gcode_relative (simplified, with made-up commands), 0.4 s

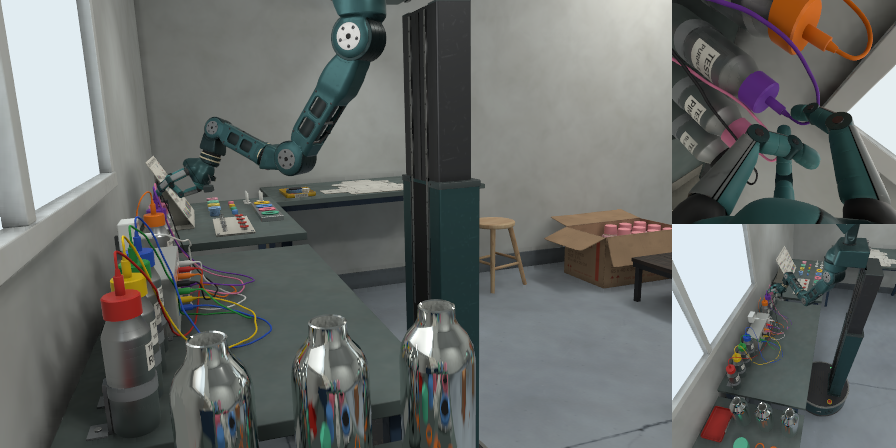R 577 -319 248, 89 -2 -46, 46 0 89, 27, tips 0 30 107, 16 9 152, -16 9 152. Base. Camera 497 1277 447, -25 -95 -20, -96 26 -5

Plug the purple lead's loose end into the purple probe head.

G91 G1 X-69.8 Y58.3 Z23.8 A-7.4 B0.4 C-7.7 S27.4
